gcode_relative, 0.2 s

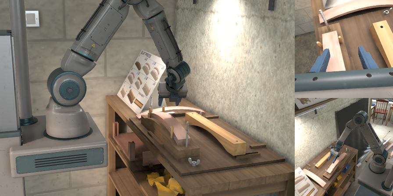R 499 190 144, 11 67 -74, 99 -16 -1, 62. Base. Camera -91 -1303 596, 30 92 -26, 95 -31 1

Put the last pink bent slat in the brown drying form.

G91 G1 X18.4 Y43.2 Z-2.2 A-0.9 B0.3 C-5.7 S61.7
